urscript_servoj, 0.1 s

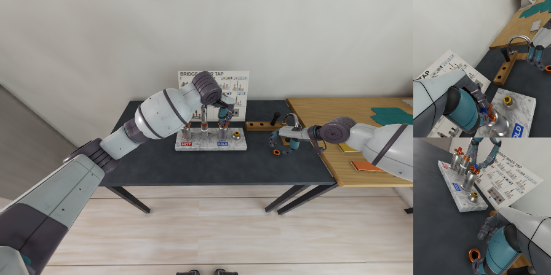R joints 77 79 -74 111 81 -35 -9, 624 -375 836, 3 2 -100, 77 63 3, 46, tips 21 25 153, 34 91 155, 9 91 154. L joints 79 23 -58 107 41 -79 30, 715 -87 944, 2 -1 -100, -81 59 -2, 7, tips 21 -42 153, 34 -70 155, 9 -70 154. Torso joints 459. Base. Head 0 50. Camera 204 0 1412, 64 0 -77, 0 -100 0
servoj([1.3476, 1.3728, -1.2845, 1.9456, 1.4102, -0.6039, -0.1547]) # right
rq_move(157) # right
set_thumb([0.021, 0.025, 0.153]) # right
set_index([0.034, 0.091, 0.155]) # right
set_middle([0.009, 0.091, 0.154]) # right
servoj([1.3851, 0.4076, -1.0062, 1.8589, 0.7240, -1.3817, 0.5195]) # left
rq_move(239) # left
set_thumb([0.021, -0.042, 0.153]) # left
set_index([0.034, -0.070, 0.155]) # left
set_middle([0.009, -0.070, 0.154]) # left
set_torso([0.459])
set_base([0.000, 0.000, 0.0000])
set_head([0.0015, 0.8714])

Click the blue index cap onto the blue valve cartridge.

servoj([1.3442, 1.3716, -1.2861, 1.9440, 1.4080, -0.6002, -0.1549]) # right
set_index([0.034, 0.090, 0.155]) # right
servoj([1.3866, 0.4068, -1.0050, 1.8575, 0.7244, -1.3816, 0.5193]) # left
rq_move(255) # left
set_thumb([0.023, -0.057, 0.148]) # left
set_index([0.032, -0.063, 0.152]) # left
set_middle([0.009, -0.064, 0.151]) # left
